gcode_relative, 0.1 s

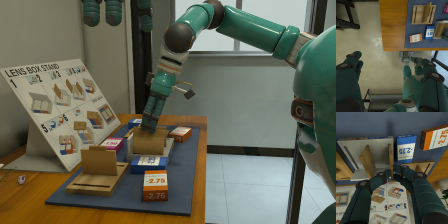R 526 32 860, 32 9 -94, -9 99 6, 0, tips 0 -9 145, 12 8 146, -12 8 146. L 454 340 1102, 0 0 -100, 0 -100 0, 126, tips 0 75 145, 12 -74 147, -12 -74 147. Base. Camera 334 663 1070, 21 -94 -25, -98 -22 -1

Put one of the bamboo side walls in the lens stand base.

T1 G91 G1 X2.0 Y0.2 Z-2.9 A-0.1 B1.3 C-0.2 S0.0
